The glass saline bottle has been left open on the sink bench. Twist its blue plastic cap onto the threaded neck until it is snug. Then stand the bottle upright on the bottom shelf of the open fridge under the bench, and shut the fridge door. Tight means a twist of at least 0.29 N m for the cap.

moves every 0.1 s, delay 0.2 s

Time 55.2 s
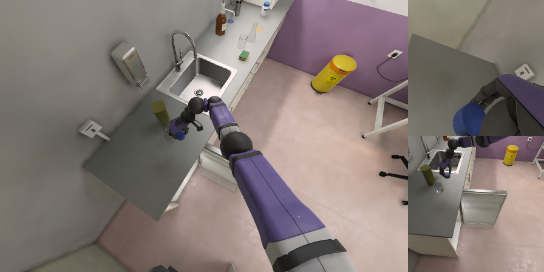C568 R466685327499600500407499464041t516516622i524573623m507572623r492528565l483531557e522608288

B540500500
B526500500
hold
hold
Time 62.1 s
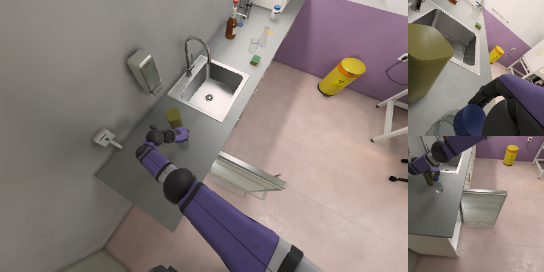C568 R467696328500600500578500563043t509515622i527572623m511574624r492529564l483531556e483609257

R497501497500491500500t504490500i499513500m497512500r500501507l501499506
R499501499500484500500t505492500i498513499m498513499r500501505l500500505
R501501499500478500500t504496501i498508500m496507500r500500503l500501508
R501500500500473500500t502501500i498503500r500501503l500501506
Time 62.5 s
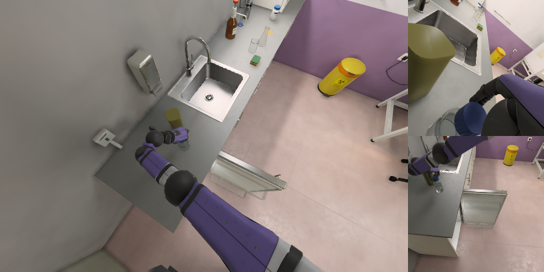C568 R466696328500600500575500567057t511509621i527580623m511582623r492529568l483531559e484613255

R501501500500469500500m497499500r500501503l500501504
R501500500501466500500r500501503l500501502
R500500500501462501500m499499500r499501503l500501502
R501500500501459501500t501500500r499501503l500501502
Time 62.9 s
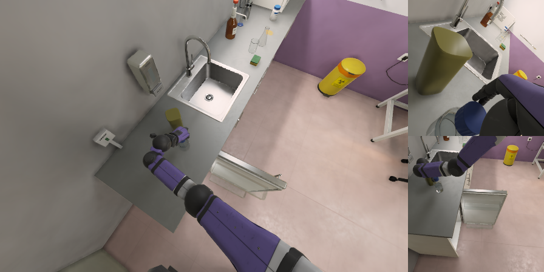C568 R467696327500600499551501586068t514506622i524589623m507589623r492530573l482531566e498629246

R501499501501461500500l500501502
R500499500501465500500l500501502
R499500500500468501500
R501500500500470501500
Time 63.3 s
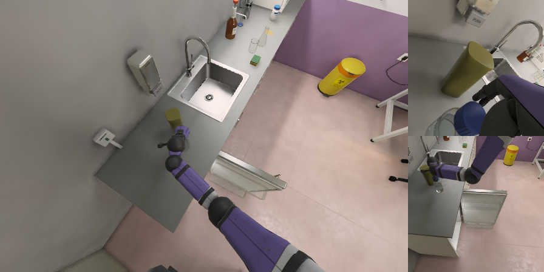C568 R467696328501600500492500600067t515507622i524588623m506588623r491531577l482532568e517640236

R500500500500470501500
R500501500499470501500
R500501500499470501500
R500500501499469501500
